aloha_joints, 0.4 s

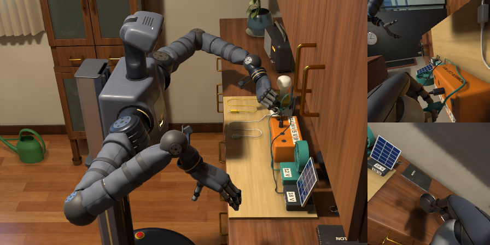R joints 110 102 -75 124 -88 87 -158, 369 -440 1129, 0 0 -100, 100 0 0, 96, tips 15 -12 123, 21 106 124, 4 106 125, -13 107 122, -28 104 102. L joints 75 74 -78 115 124 -30 -108, 539 201 1027, 78 -28 -56, 29 95 -7, 3, tips 15 -33 124, 16 -58 125, 7 -45 63, -10 -43 56, -22 -42 51. Torso joints 673. Base. Camera 501 -1517 2130, -16 81 -56, 99 16 -4
[1.303, 1.295, -1.365, 2.000, 2.169, -0.531, -1.891, 0.03, 0.015, -0.033, 0.124, 0.016, -0.058, 0.125, 0.007, -0.045, 0.063, -0.010, -0.043, 0.056, -0.022, -0.042, 0.051, 1.922, 1.788, -1.310, 2.161, -1.534, 1.513, -2.761, 1.00, 0.015, -0.012, 0.123, 0.021, 0.106, 0.124, 0.004, 0.106, 0.125, -0.013, 0.107, 0.122, -0.028, 0.104, 0.102, 0.673, 0.000, 0.000, 0.000]

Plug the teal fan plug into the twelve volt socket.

[1.313, 1.288, -1.389, 2.013, 2.091, -0.524, -1.844, 0.00, 0.015, -0.041, 0.122, 0.017, -0.051, 0.123, 0.007, -0.045, 0.063, -0.010, -0.043, 0.056, -0.022, -0.042, 0.051, 1.922, 1.788, -1.310, 2.161, -1.534, 1.513, -2.761, 1.00, 0.015, -0.012, 0.123, 0.021, 0.106, 0.124, 0.004, 0.106, 0.125, -0.013, 0.107, 0.122, -0.028, 0.104, 0.102, 0.673, 0.000, 0.000, 0.000]
